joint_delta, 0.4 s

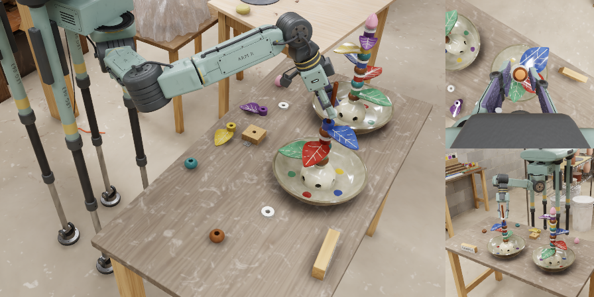R joints 38 103 -74 86 92 -80 21, 863 114 276, 41 23 -88, 50 -87 1, 34. Torso joints 592. Base. Camera 1155 -851 998, -40 63 -67, 84 55 0

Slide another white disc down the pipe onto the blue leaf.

R509481489522483519509496 B500500500
